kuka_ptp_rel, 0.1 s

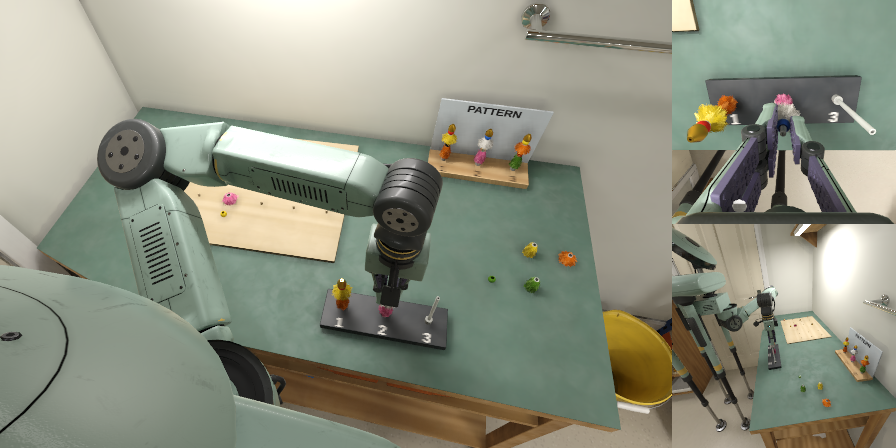R joints -42 107 68 135 63 93 82, 486 -157 119, 1 0 -100, 0 -100 0, 12. Torso joints 575. Base. Camera 178 -151 738, 56 15 -82, 22 -97 -2

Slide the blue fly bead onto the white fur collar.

PTP_REL {A1 -0.01, A2 0.02, A3 -0.09, A4 -0.03, A5 -0.08, A6 0.04, A7 0.00}
GRIP(26.2)
